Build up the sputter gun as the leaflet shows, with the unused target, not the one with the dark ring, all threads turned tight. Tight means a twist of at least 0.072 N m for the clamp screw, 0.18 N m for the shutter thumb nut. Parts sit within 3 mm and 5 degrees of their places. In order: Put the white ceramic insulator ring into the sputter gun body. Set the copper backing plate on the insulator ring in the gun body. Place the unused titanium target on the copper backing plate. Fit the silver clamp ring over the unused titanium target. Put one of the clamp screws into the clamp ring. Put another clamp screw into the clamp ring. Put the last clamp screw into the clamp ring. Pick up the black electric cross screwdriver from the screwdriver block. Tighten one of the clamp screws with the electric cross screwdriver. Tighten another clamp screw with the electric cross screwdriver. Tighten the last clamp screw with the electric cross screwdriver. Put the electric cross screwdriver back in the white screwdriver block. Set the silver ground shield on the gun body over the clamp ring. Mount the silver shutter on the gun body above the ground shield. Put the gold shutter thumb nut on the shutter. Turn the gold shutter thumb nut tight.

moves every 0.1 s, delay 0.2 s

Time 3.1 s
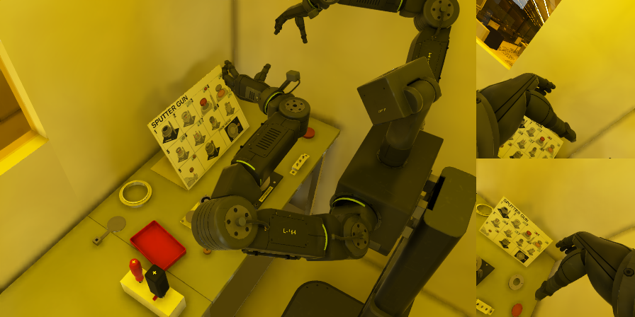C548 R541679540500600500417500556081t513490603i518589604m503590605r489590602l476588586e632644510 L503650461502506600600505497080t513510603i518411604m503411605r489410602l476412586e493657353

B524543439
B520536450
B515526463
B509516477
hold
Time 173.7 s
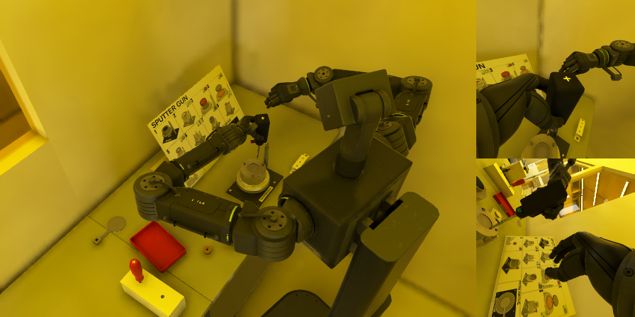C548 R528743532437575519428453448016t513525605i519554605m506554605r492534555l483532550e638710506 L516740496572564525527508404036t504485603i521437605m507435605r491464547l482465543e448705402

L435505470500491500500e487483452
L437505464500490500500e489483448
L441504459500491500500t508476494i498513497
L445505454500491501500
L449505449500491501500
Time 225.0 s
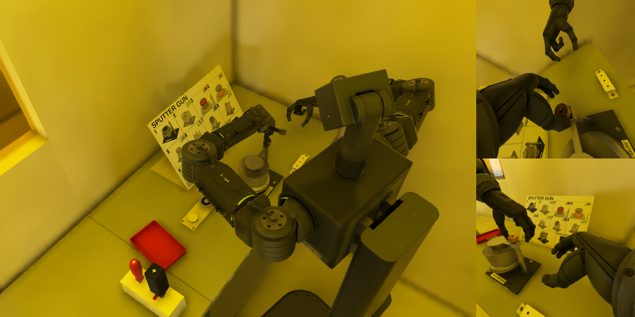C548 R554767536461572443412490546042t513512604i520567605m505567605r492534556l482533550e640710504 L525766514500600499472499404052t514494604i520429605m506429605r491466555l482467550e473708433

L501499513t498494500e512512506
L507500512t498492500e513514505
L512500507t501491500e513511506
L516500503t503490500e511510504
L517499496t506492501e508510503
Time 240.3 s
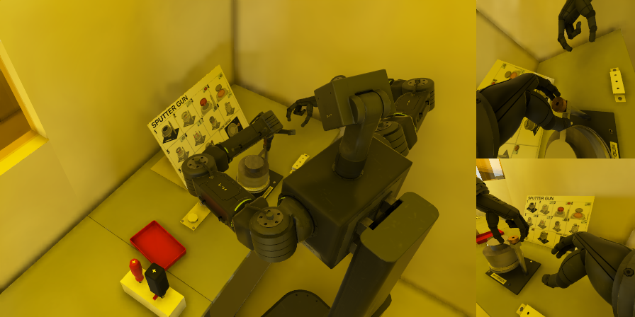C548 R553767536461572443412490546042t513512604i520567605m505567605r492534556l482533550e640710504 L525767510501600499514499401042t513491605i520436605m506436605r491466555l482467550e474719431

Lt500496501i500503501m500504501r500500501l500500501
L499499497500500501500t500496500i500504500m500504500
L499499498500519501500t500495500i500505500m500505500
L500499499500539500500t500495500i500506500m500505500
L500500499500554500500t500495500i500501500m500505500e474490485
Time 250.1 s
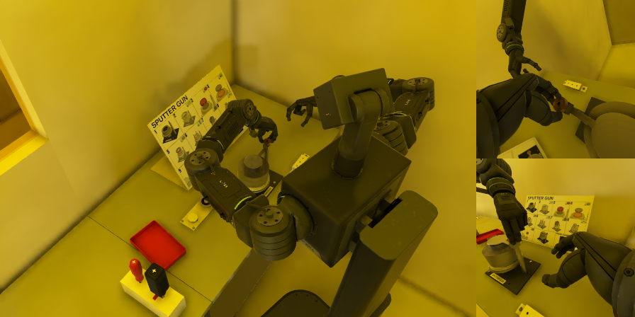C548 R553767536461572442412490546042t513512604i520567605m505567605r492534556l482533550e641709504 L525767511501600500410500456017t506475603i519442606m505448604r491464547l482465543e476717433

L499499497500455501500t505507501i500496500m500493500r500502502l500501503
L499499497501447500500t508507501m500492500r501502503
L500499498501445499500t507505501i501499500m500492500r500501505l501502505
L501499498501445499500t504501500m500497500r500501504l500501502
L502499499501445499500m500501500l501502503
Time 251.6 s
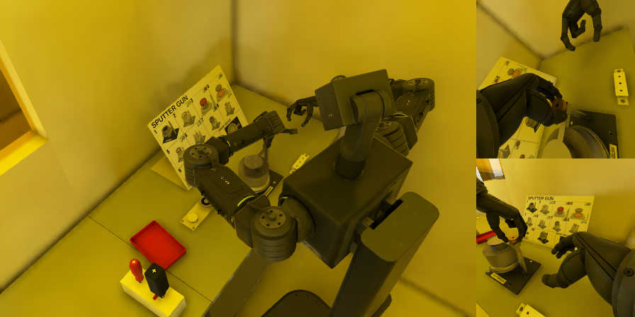C548 R554767536461572443412490546042t513512604i520567605m505567605r492534556l482533550e640710504 L525767510500600500507500400023t512480605i520444606m505444605r491466556l482468550e474712432

Lt502476492i498514495m500510495r500500497
Lt500480494i498512496m500508497l501500498
L501498498500502499500t499478493i498513496m500509497r500500498l501500498
Lt498478492r500500498
Lr500500498l500500498
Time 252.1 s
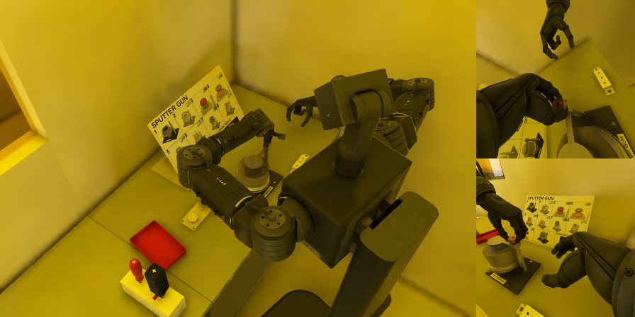C548 R553767536461572443412490546042t513512604i520567605m505567605r492534556l482533550e640710504 L525767510499600500471500404019t515477604i520445606m505446604r492466553l482467548e470710430

L501499498r500500498l500500498
L501499498500504500500
L501499498500517500500t497478492i499514495r500500498l500499498
L501499498500531500500
L501499498500540500500
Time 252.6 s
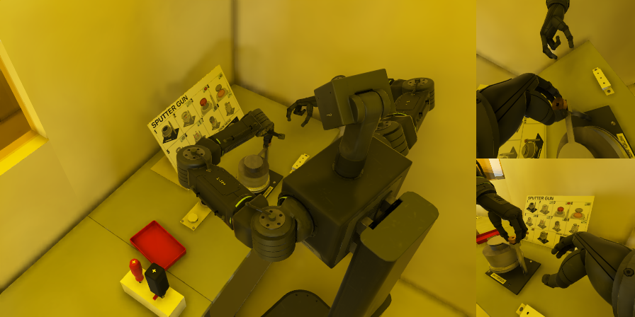C548 R553767536461572443412490546042t513512604i520567605m505567605r492534556l482533550e640709504 L525767510500600500470500405019t515477604i520445606m505446605r492466550l482467545e470710430

L501499498501540500500t495478492r500499498l500499499
L500499498501528499500
hold
Lt493478491i498512496r500499499
hold
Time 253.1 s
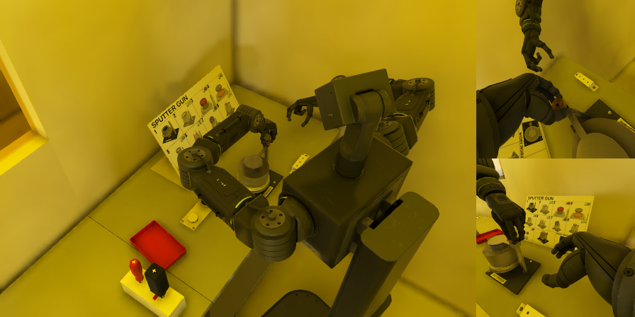C548 R554767536461572443412490546042t513512604i520567605m505567605r492534556l482533550e640710504 L525767510500600500431500428018t516477604i521446605m505446605r492466548l482466543e471712430

hold
L501499497500509501500
L501499497500517501500
L501499497500517500500t492479492m500508496r499499500l500499500
hold
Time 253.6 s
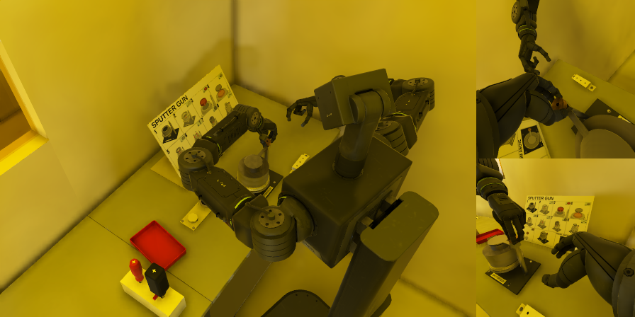C548 R553767536461572443412490546042t513512604i520567605m505567605r492534556l482533550e641709504 L525767510500600500425500433018t516477604i521445605m505447605r492465547l482465543e471713430

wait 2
Lt490478492m501507497
hold
Lt494489497i499507499m501503499
Lt501500500i500500501m500501500
Lt500501500i500499500m500499500
L501499497t500501500i500498500m500499500
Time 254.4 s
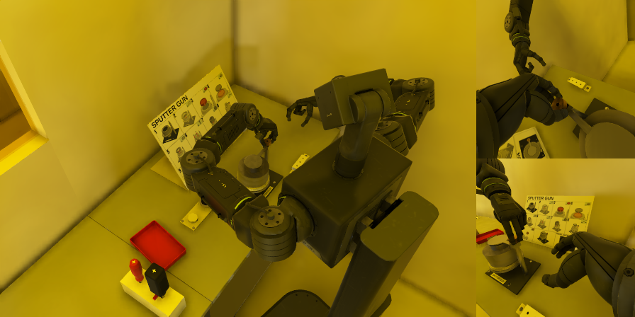C548 R554767536461572443412490546042t513512604i520567605m505567605r492534556l482533550e641709504 L525767510501600500418500442019t516477604i521444606m504447605r491464547l482464543e473715431

Lt499502499i500498499m500498499
Lt499502499i500497499m500498499
Lt498507500i500493500m500491500r500502502l500502502
Lt497506500i499493500m501492500r501502503l500501502
Lt497505501i499495500m501494501r500502506l501502504
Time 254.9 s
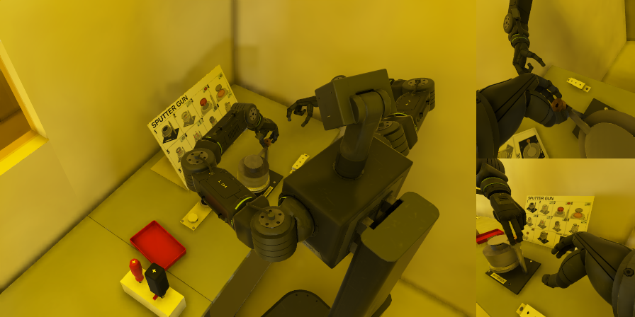C548 R554767536461572443412490546042t513512604i520567605m505567605r492534556l482533550e640710504 L525767510500600500418500443025t516480604i521441605m504443604r491464547l482465543e473715431

hold
L500492498l500500501
L499480498r500500502l500500501e498487502
L495472495499497497500t499505500i500495500m501495500l500500501
L488471488498494493500t499510500i500490500m501489500r500500502
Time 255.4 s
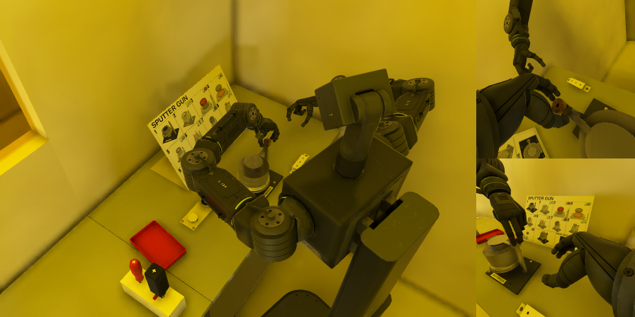C548 R554767536461572443412490546042t513512604i520567605m505567605r492534556l482533550e640710504 L525766510500600500418500443038t513486605i520435605m505436605r491466553l482467547e473715431

L480476482496490488500i500490500l500500501
L474481477495487484500l500500501
L471484476494486482500l500500501
L471486475493485481500
L471486475493485481500l501500501e474509464
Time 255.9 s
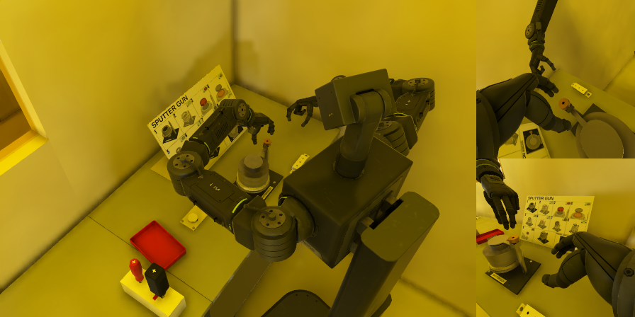C548 R554767536461572443412490546042t513512604i520567605m505567605r492534556l482533550e640710504 L519756504514599497426508434058t512496605i520425605m506425605r491466555l482467549e465712425

L471486474493485480500e476509464
L471486474494485480500e477509460
L471486474494485480500
L471487474494486481500
L472487475494486482500
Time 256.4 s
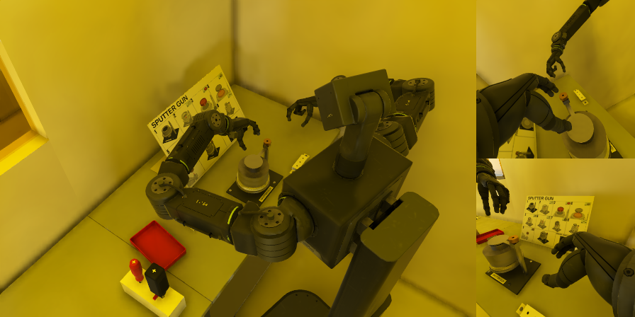C548 R554767536461572443412490546042t513512604i520567605m505567605r492534556l482533550e640710504 L508750494542591494446520418059t512497605i520425605m506425605r491466555l482467550e454715410

L476489477494488484500
L481492481495490487500
L488494487497494491500
hold
L498498497
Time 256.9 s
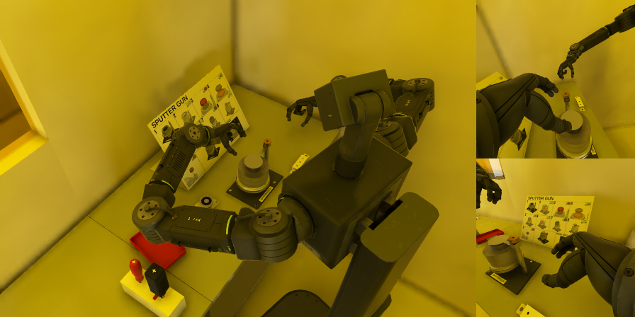C548 R554767536461572443412490546042t513512604i520567605m505567605r492534556l482533550e640710504 L498745486562578497467523408059t512497605i520425605m506425605r491466555l482467550e448719394

hold
hold
hold
hold
hold
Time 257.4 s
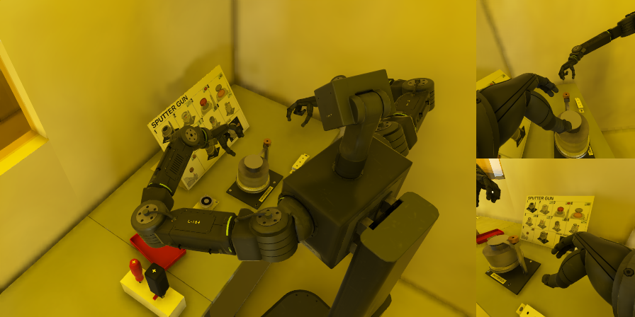C548 R554767536461572443412490546042t513512604i520567605m505567605r492534556l482533550e640710504 L498744485564576498469523408059t512497605i520425605m506425605r491466555l482467550e447720392

hold
hold
hold
hold
hold
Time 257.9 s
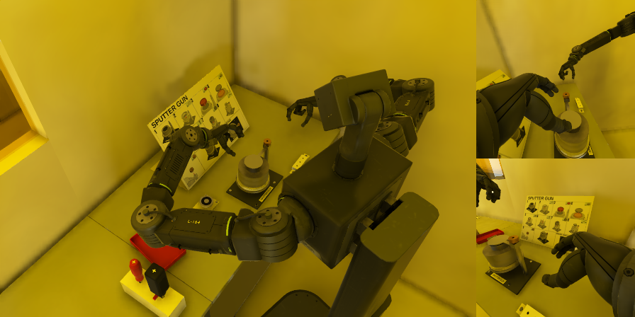C548 R554767536461572443412490546042t513512604i520567605m505567605r492534556l482533550e640710504 L498744485564577498469523408059t512497605i520425605m506425605r491466555l482467550e447720392

done
